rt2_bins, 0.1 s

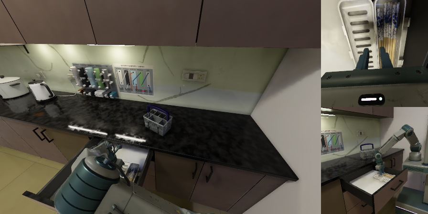R 328 428 763, -7 -23 -97, -16 -96 24, 25. Base. Camera 12 157 1469, 84 5 -54, 7 -100 0

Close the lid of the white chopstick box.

0 125 141 122 121 128 128 197 128 128 128
